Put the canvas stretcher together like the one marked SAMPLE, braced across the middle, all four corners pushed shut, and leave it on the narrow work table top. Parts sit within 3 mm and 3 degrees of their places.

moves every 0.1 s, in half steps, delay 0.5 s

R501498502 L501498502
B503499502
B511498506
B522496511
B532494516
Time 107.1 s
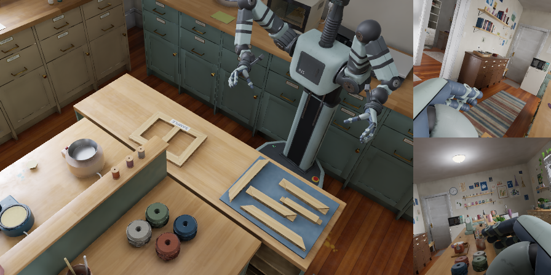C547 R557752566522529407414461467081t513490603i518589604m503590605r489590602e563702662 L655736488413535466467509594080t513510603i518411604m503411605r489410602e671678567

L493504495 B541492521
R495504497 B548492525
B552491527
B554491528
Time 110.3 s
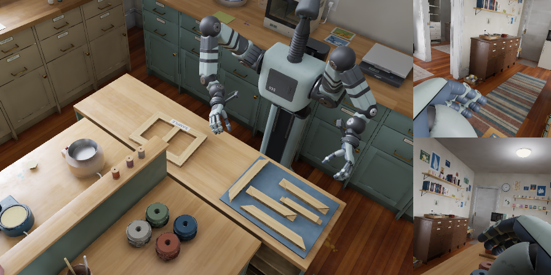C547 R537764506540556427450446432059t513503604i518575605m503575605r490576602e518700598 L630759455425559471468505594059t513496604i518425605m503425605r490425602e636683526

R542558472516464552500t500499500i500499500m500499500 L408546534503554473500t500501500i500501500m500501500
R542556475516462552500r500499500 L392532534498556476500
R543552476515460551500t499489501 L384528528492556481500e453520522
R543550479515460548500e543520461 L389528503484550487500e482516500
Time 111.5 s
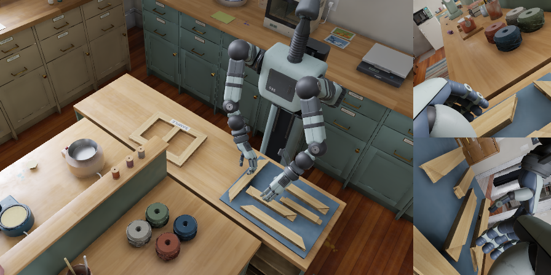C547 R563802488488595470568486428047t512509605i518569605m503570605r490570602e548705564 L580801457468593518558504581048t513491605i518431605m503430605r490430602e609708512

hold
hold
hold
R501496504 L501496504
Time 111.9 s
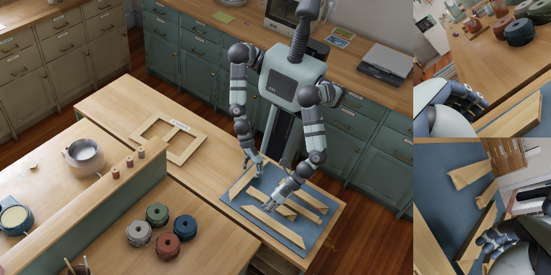C547 R567805488482595474578497438048t512509605i518569605m503570605r490570602e548708562 L582804448469594513558508581048t513491605i518431605m503430605r490430602e610713507

hold
hold
hold
R498504504t500502500i500499500m500498500r500498500
R497512505t500505500i500498500m500499500 L500498503
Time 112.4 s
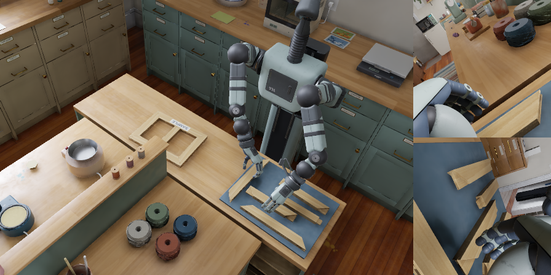C547 R567805488482595474578497437048t512509605i518569605m503570605r490570602e548708562 L582804448469594513558508581048t513491605i518431605m503430605r490430602e610713507

R492526509499502498500t500501500i500499500m500499500r500499500
R492538512
R492546512500502500500
R494546508
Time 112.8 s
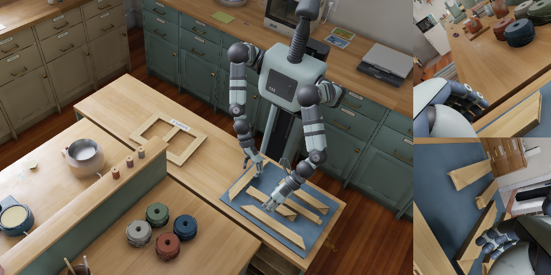C547 R567805488482595473578497437048t512509605i518569605m503570605r490570602e548708563 L582803449469594512558508581048t513491605i518431605m503430605r490430602e610713507

R497538505
R501528504
R500518503
R500508503
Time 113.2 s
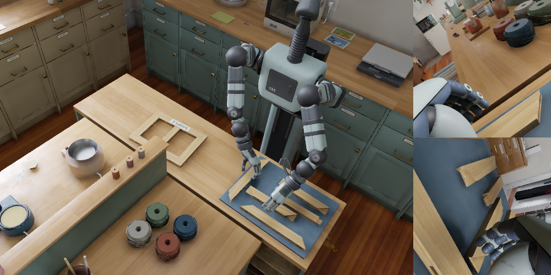C547 R566811490483595473577496437045t512511605i518568605m503569605r490569602e546711561 L582803449469594513558508581048t513491605i518431605m503430605r490430602e610713507

hold
hold
Rt500501500i500498500m500498500r500498500
Rt500505500i500495500m500495500r500495500
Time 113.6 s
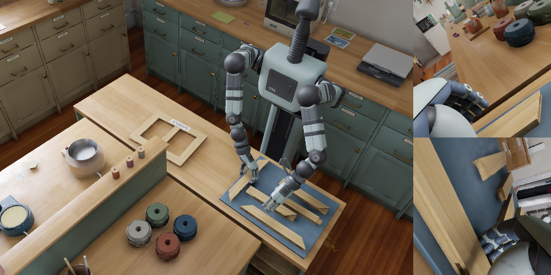C547 R565819490482595474577497436045t512511605i518568605m503569605r490569602e545717558 L582803449469594513558508581048t513491605i518431605m503430605r490430602e610713507

Rm500495500
Rt500505500i500495500m500495500r500495500
Rt500501500i500499500m500499500r500496500
Rt501509498i500494499m500497499r500494500
Rt502521494i500488497m500494498
Rt503530490i500483495m500492497r500495499
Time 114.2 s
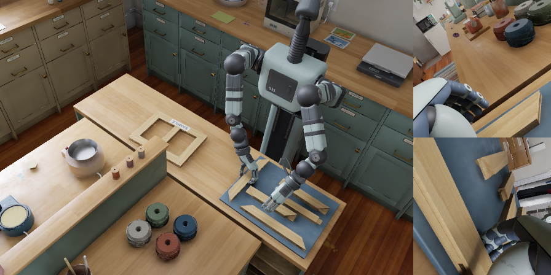C547 R565820490482595474577497436040t512513605i518566606m503566605r490566602e545718558 L582803449469594513558508581048t513491605i518431605m503430605r490430602e610713507

Rt502526492i499485496m500493498r500494498 L498498504
R500494503t501524493m500493498 L492498509
R500486503t501521495i499487497m500494499r500496499 L482498516499502498500
R500466503t500518496i500489498m500495499 L473498521
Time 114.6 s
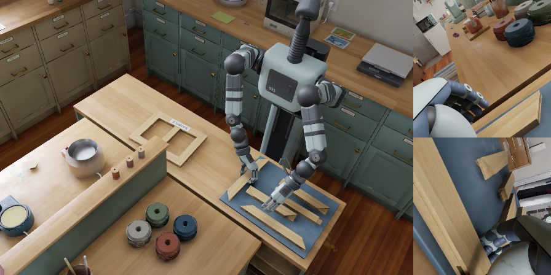C547 R565820490482595474577497436034t513516604i518562605m503563605r490562603e545718558 L582803449469594513558508581048t513491605i518431605m503430605r490430602e610713507

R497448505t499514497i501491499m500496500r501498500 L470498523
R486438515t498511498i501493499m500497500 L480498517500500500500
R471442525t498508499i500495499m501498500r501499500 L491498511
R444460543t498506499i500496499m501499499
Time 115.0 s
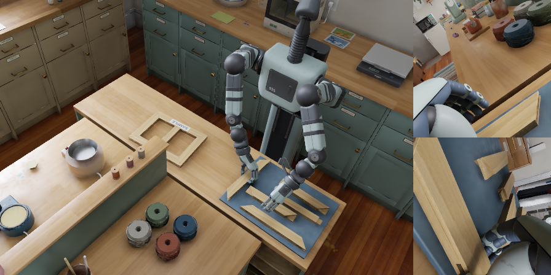C547 R565819490482595474577497436032t514517604i517562605m503561604r489560602e545718558 L581803449469594513558508581048t513491605i518431605m503430605r490430602e610713508

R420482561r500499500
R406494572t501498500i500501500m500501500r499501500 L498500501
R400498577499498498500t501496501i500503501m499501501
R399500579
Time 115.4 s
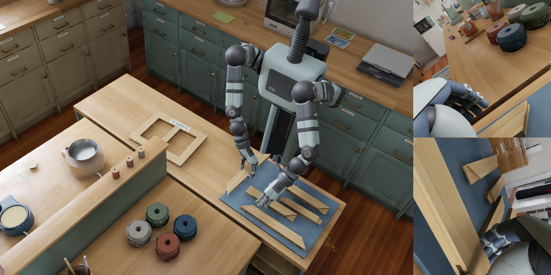C547 R563809492482595473577497436033t513516604i518562605m503562605r490561602e545711562 L576803453470595513559508580048t513491605i518431605m503430605r490430602e606712511

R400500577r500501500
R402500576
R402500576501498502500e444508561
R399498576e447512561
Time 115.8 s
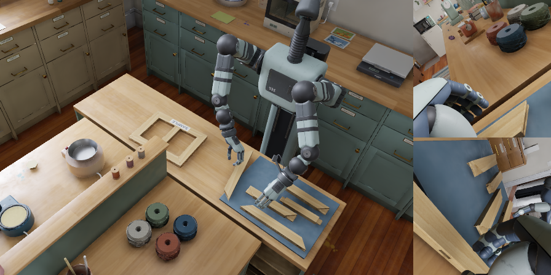C547 R546805504482595473577497436027t512520604i518559605m504561605r490560602e537704571 L576804453470595513559508580048t513491605i518431605m503430605r490430602e606712512

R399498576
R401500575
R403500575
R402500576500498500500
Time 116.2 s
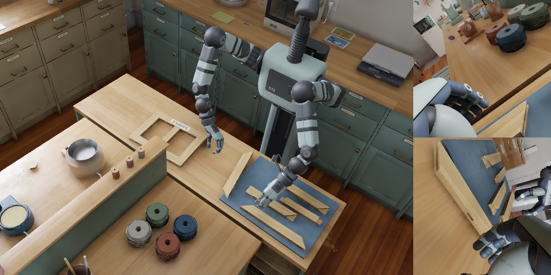C547 R525805520483595473578496437031t512518605i518561606m503561605r489561602e524704584 L576804453470595513559508580048t513491605i518431605m503430605r490430602e606712511

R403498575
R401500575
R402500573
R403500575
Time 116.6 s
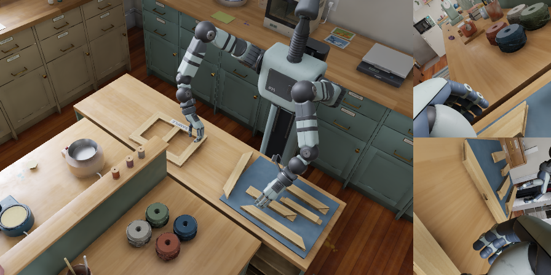C547 R503805536483595473578496438031t512518605i518561606m503561605r489561602e514706597 L575803453470595513559508580048t513491605i518431605m503430605r490430602e606712511

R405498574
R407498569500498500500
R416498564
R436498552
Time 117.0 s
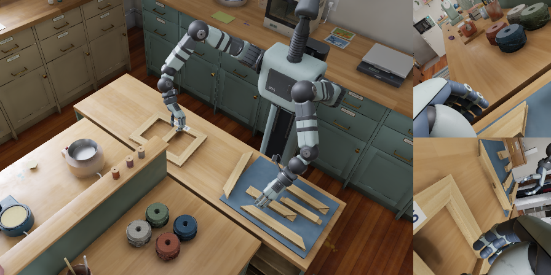C547 R481805552483595473579496439031t512518605i518561606m503561605r489561602e507712608 L575803453470595513559508580048t513491605i518431605m503430605r490430602e606712511

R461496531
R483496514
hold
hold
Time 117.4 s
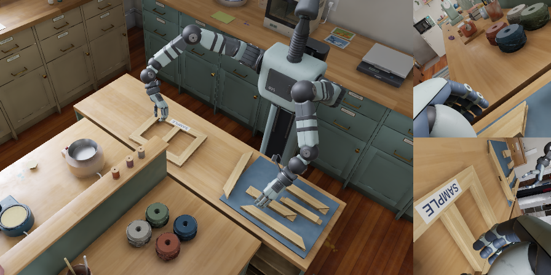C547 R461806567484595473580496440031t512518605i518561606m503561605r489561602e500724619 L575803453470595512559508580048t513491605i518431605m503430605r490430602e606712511

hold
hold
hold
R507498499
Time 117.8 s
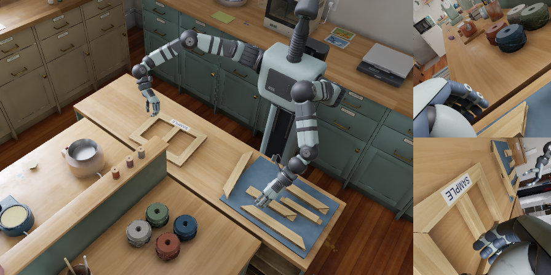C547 R453805574484595473580496439031t512518605i518561606m503561605r489561602e497734624 L575803453470595513559508580048t513491605i518431605m503430605r490430602e606712511

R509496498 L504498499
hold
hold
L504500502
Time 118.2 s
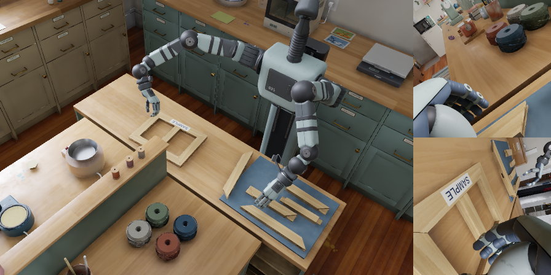C547 R453805573484595473579496439031t512518605i518561606m503561605r489561602e497734624 L575804453470595513559508580048t513491605i518431605m503430605r490430602e606712511

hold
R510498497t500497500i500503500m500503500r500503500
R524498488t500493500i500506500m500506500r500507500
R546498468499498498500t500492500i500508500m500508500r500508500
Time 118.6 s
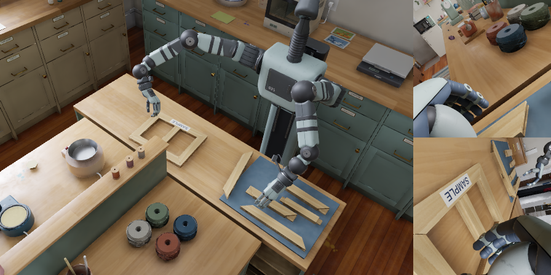C547 R453805573484595473580496440031t512518605i518561606m503561605r489561602e497733624 L576803453470595512559508580048t513491605i518431605m503430605r490430602e606712511

R574500448499496498500
R593500433499494498500e516446454
R601500427497494497500e521450453
R603500427497494497500 L503498500
R602500428497494497500
R602502426496494495500
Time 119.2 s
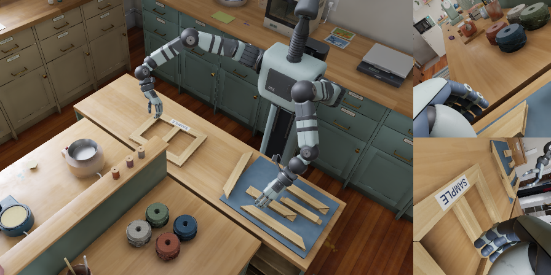C547 R458806570485595472580495440041t512512605i518566606m503567606r489567602e498729622 L576803453470595512559508580048t513491605i518431605m503430605r490430602e607712511

R602500426495494497500
R604500424497494497500
R602500426497494497500
R604502424497494497500
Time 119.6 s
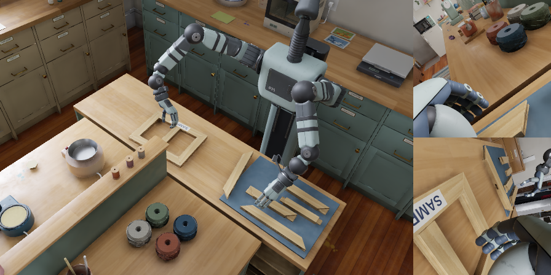C547 R480806553488595470582493444047t512510605i518569606m503570605r489570602e504716609 L576803453470595513559508580048t513491605i518431605m503430605r490430602e606712511

R601502427497494497500
R601500427496494495500
R601500427495494497500
R601502427496494498500e530512446
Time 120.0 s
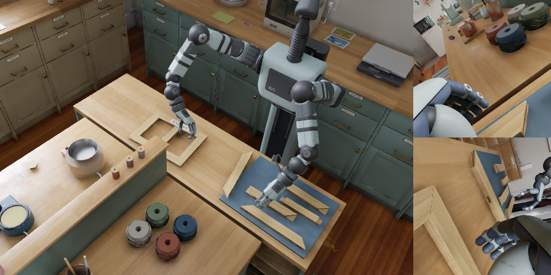C547 R499807539491594468584490447047t512510605i518569606m503570605r489570602e508712600 L576803453470595513559508580048t513491605i518431605m503430605r490430602e606712511

R602502428497494497500
R598502430497494497500
R593500431497494497500
R578500444497496497500
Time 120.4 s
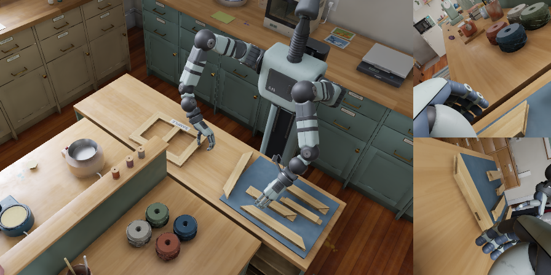C547 R521807522495594465586487451047t512510605i518569606m503570605r489570602e515711588 L576804453470595513559508580048t513491605i518431605m503430605r490430602e606712511

R554500462496498498500
R531500481
hold
R501498502
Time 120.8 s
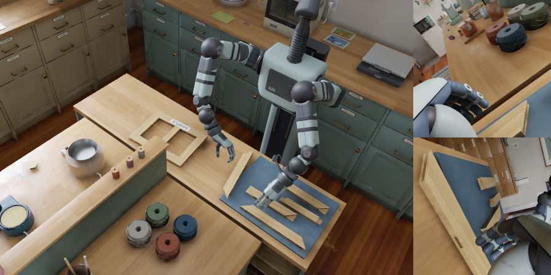C547 R542808506498593463588484455047t512510605i518569606m503570605r489570602e522713576 L576803453470595513559508580048t513491605i518431605m503430605r490430602e606712511

hold
hold
hold
R500498503
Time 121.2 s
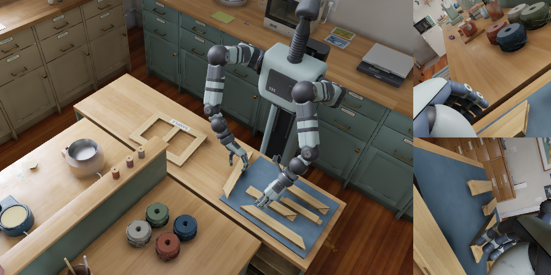C547 R555808497500592462589482457047t512510605i518569606m503570605r489570602e528716569 L576804453470595513559508580048t513491605i518431605m503430605r490430602e606712511

R497498505
hold
hold
hold
R501508502
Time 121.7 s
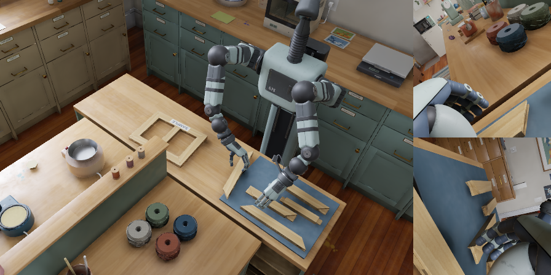C547 R555808497500592462589482457047t512510605i518569606m503570605r489570602e528716569 L576804453470595513559508580048t513491605i518431605m503430605r490430602e606712511

R501518502502498499500
R501532502
R501542502
R501544502
R500536503
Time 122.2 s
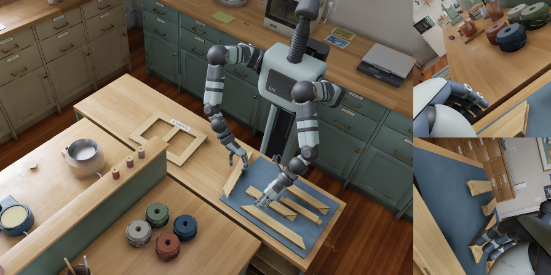C547 R554808497500592461589482457047t512510605i518569606m503570605r489570602e528716569 L576804453470595513559508580048t513491605i518431605m503430605r490430602e606712511

R501522504
R503510503
R501502502
hold
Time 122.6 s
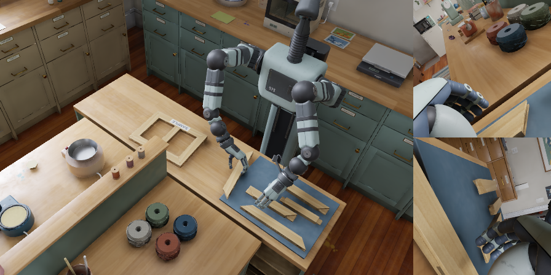C547 R554815497501593462589482458047t512510605i518569606m503570605r489570602e527721567 L576804453470595513559508580048t513491605i518431605m503430605r490430602e606712511

hold
Rt501503500i500499500m501498500r500498500
Rt501507500i500495500m501495500r500495500
Rm500495500
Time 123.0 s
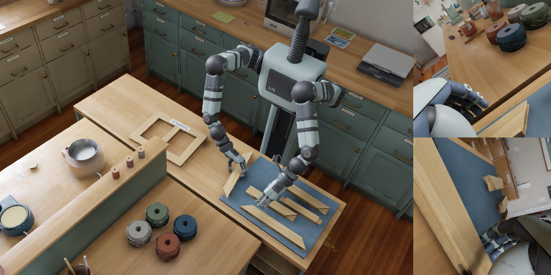C547 R554820497501593462589482458047t512510605i518569606m503570605r489570602e527725565 L576804453470595513559508580048t513491605i518431605m503430605r490430602e606712511

Rt500505500i500495500m500495500r500495500
Rt500501500r500495500
Rt500509498i500494499m500497499r500494500
Rt502523494i500488497m500494498r500496500
Rt503532488i499483495m500491497r500495499
Rt502528491i499485497m500493498
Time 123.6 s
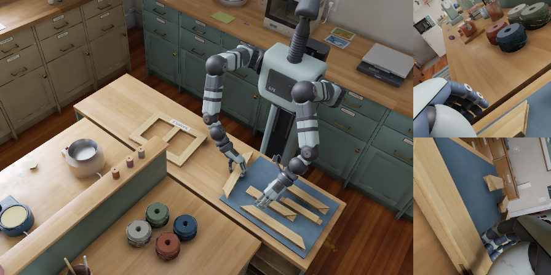C547 R554820497501593462589482458038t513515605i518565606m503565606r489565602e527725565 L576804453470595513559508580048t513491605i518431605m503430605r490430602e606712511

R501494502t501525492m500492498
R501488502t500522494i500486497r501496499
R501472502t500518496i500488498m501494499
R500456503t499514497i500491498m501496499r501497499
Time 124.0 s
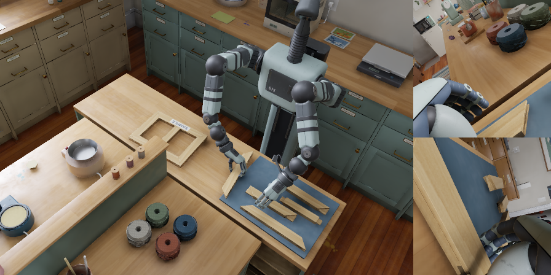C547 R554820497501593462589482458033t513517604i518562605m503563605r489562603e527725565 L576804453470595513559508580048t513491605i518431605m503430605r490430602e606712511

R500444503t499511498i500493499m500497500r500498500
R503442503t498508498i500495499m500498499r500499500
R501452502t498507499i500497500m500499500
R500468503t499506499
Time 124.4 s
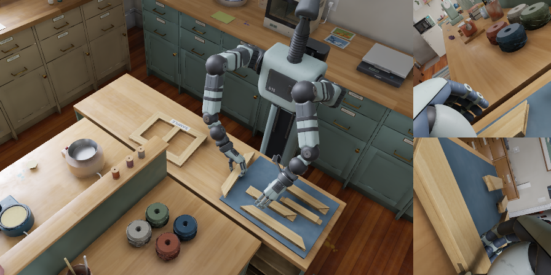C547 R554820497501593462589482458031t514519604i517563605m503562605r489561602e527725565 L576804453470595513559508580048t513491605i518431605m503430605r490430602e606712511

R500484503t500510498i500495499
R501494502t500511498i500494499m500497499
hold
Rt500512498
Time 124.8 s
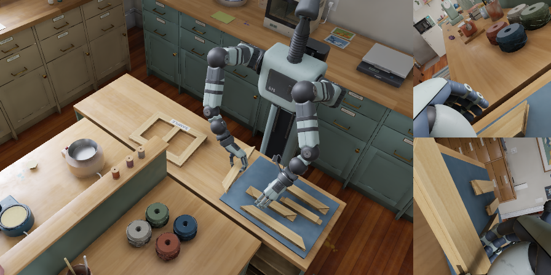C547 R554809497501593462589482458033t513517604i517562605m503562605r489562602e528717568 L576803453470595513559508580048t513491605i518431605m503430605r490430602e606712511

R498498504i500494499
R488498513
R471498525500502500500
R446500544501504502500
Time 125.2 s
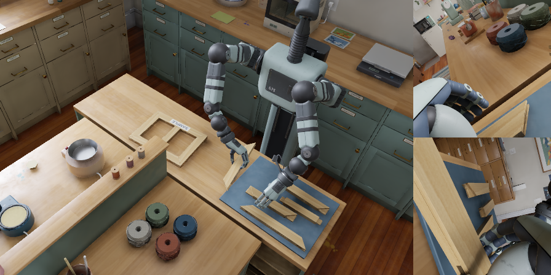C547 R554805497501593462589482458033t513517604i517562605m503563605r489562602e529714570 L576804453470595513559508580048t513491605i518431605m503430605r490430602e606712511

R423500561503504503500
R408498574503506503500
R403498578503506503500
R402500579503506503500e456500562
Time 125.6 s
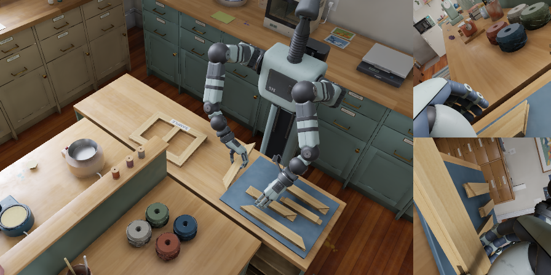C547 R553805498501593462589482458033t513517604i517562605m503563605r489562602e528714570 L576804453470595513559508580048t513491605i518431605m503430605r490430602e606712511

R402500576503506503500
R402500576503506503500
R402498576504506505500
R403498575504506505500
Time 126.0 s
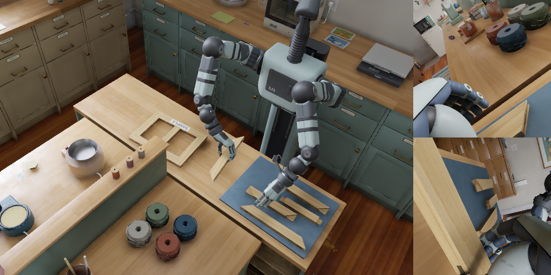C547 R538805509498593463588484455033t513517604i517562605m503563605r489562602e521711579 L576804453470595513559508580048t513491605i518431605m503430605r490430602e606712511

R402498576503506503500
R402498576503506503500
R400500577504506505500
R402500576504506505500t500510498
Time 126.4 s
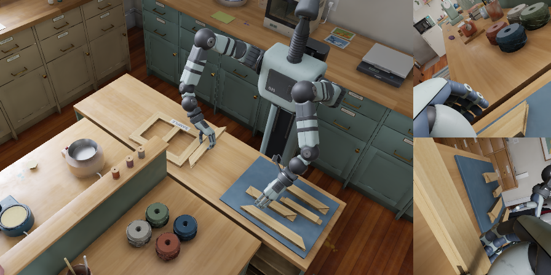C547 R516806526495594465586486451033t513517604i517562605m503563605r489562602e513711592 L576803453470595513559508580048t513491605i518431605m503430605r490430602e606712511

R405500576503506503500
R405498576503506503500
R403498575504506505500
R408498571502506506500
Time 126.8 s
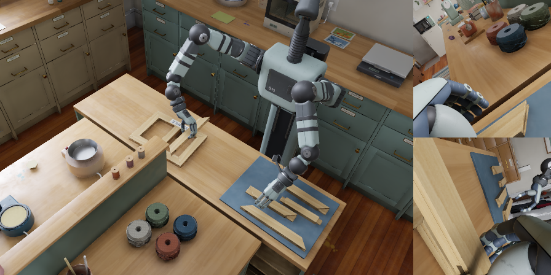C547 R495806542491594467584489447033t513517604i517562605m503563605r489562602e507713604 L576803453470595513559508580048t513491605i518431605m503430605r490430602e606712511

R416498564501506504500t501511498
R438498551503504503500
R461498534
R486496515501502502500
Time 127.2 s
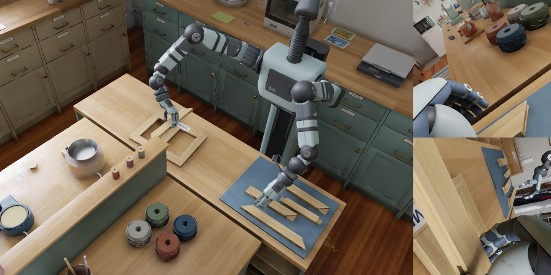C547 R474806558488595470582492443033t513517604i517562605m503563605r489562602e502720614 L576803453470595513559508580048t513491605i518431605m503430605r490430602e606712511

hold
hold
R504496499
hold
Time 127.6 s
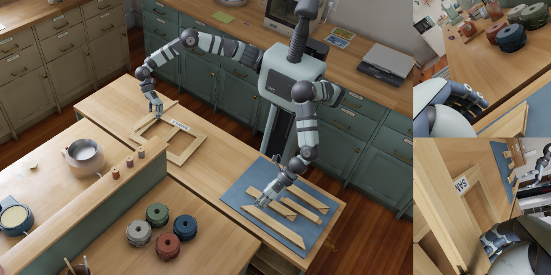C547 R455806572484595472580495440033t513517604i517562605m503563605r489562602e498732623 L576803453470595512559508580048t513491605i518431605m503430605r490430602e607712511

B500499500
B499492500
B498479499
B497465498
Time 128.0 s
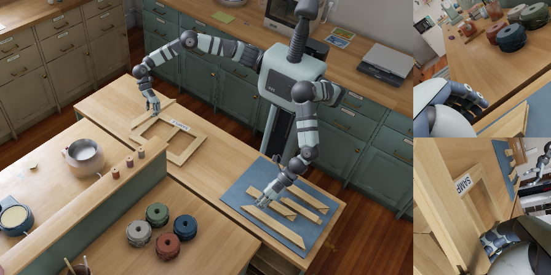C547 R453806574484595473579496439033t513517604i517562605m503563605r489562602e497734624 L576803453470595513559508580048t513491605i518431605m503430605r490430602e607712511

B496457497
B496458497
B497465497
B499479499
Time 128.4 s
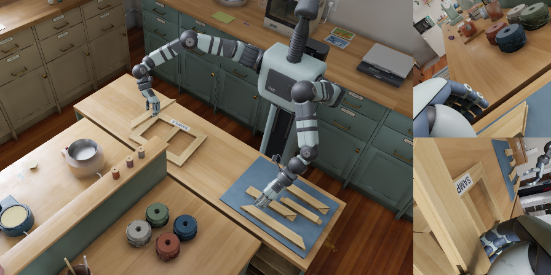C547 R453806574484595473579496439033t513517604i517562605m503563605r489562602e497734625 L575804453470595513559508580048t513491605i518431605m503430605r490430602e606712512

hold
hold
hold
Rt499511498m500498500r500498499
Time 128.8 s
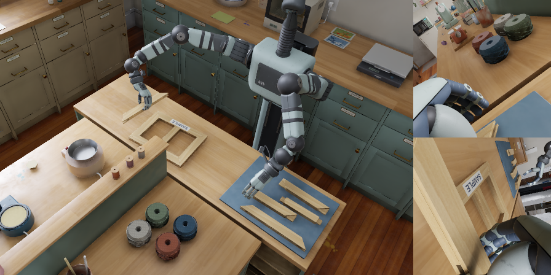C547 R440807587484595473579496439033t513517604i517562605m503563605r489562602e485734637 L561803466470595513560508580048t513491605i518431605m503430605r490430602e593712523

hold
hold
hold
hold
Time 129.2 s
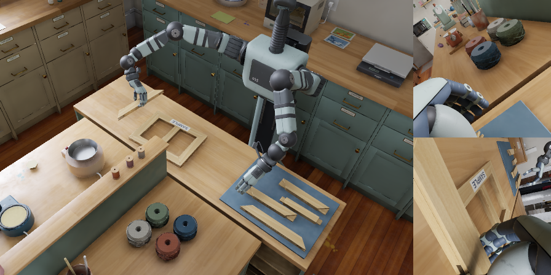C547 R436806590483595473579496439033t513517604i517562605m503563605r489562602e481733640 L558804468470595513560508580048t513491605i518431605m503430605r490430602e590713526

hold
Rt500510498i500495499r500499500
hold
R503504503
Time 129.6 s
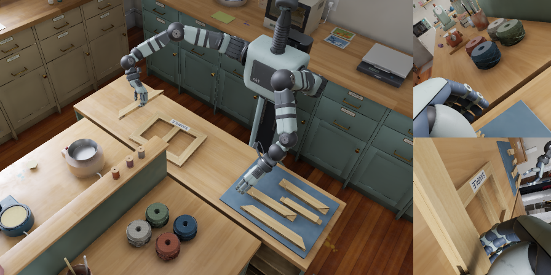C547 R436806591484595473579496438033t513517604i517562605m503563605r489562602e481734641 L557803469470595513560508580048t513491605i518431605m503430605r490430602e589712527

R503512500500498500500i500494499
R506526498500496500500t500511498m500497499
R506540498500496503500t500512498i500493499
R504548499500496503500
